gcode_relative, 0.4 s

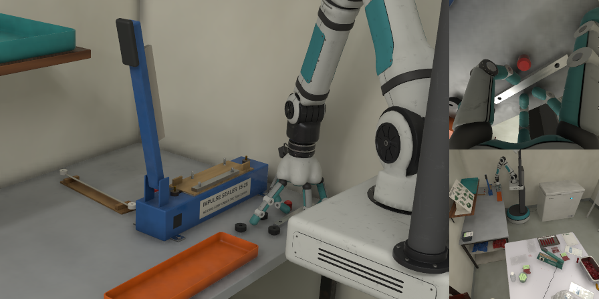R 413 -181 805, 0 0 -100, -100 -8 0, 30, tips 0 -23 133, 112 -36 130, 13 19 133, -13 18 133, -112 -37 129. Base. Camera -454 1107 1498, 61 -72 -33, -75 -66 5

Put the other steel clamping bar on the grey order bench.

G91 G1 X1.2 Y0.6 Z37.1 A0.0 B0.1 C11.5 S29.0
M100 (thumb) 0.0 1.1 -0.5
M100 (index) -0.9 0.6 0.4
M100 (middle) 0.0 -1.2 0.0
